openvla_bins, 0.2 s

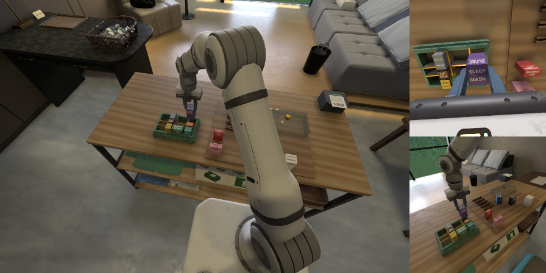R -68 -142 845, 0 58 82, 98 16 -11, 36. Base. Camera 770, 0 -57 -82

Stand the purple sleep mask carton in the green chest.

128 137 140 130 128 128 78 128 128 128
